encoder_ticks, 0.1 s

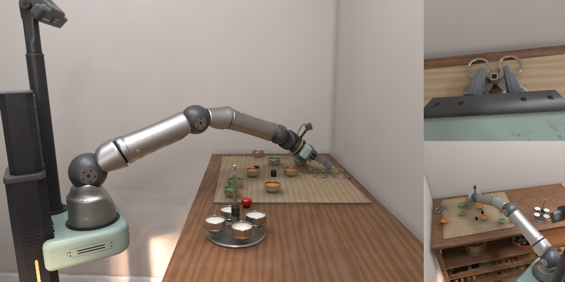R joints 6 64 9 47 -70 33 -103, 904 -138 48, 71 -47 -53, -55 -83 0, 33. Torso joints 388. Base. Camera -73 -1094 406, 44 88 -19, 89 -45 -3
2119,2772,2154,2581,1246,2424,876,33,388,0,0,2048

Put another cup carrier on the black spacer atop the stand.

2115,2784,2141,2581,1237,2412,896,33,388,0,0,2048
